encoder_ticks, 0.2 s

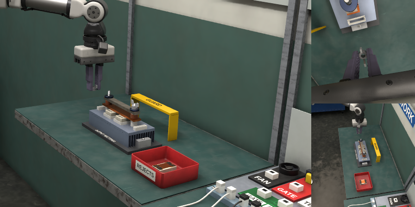R joints -61 102 95 96 78 84 52, 756 122 887, -1 0 -100, -100 -8 1, 16. Torso joints 591. Camera 132 -1244 1310, 50 81 -30, 86 -51 5
1351,3213,3134,3144,2937,2999,2636,16,591

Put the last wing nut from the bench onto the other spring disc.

1383,3250,3097,3140,2895,3034,2603,0,591
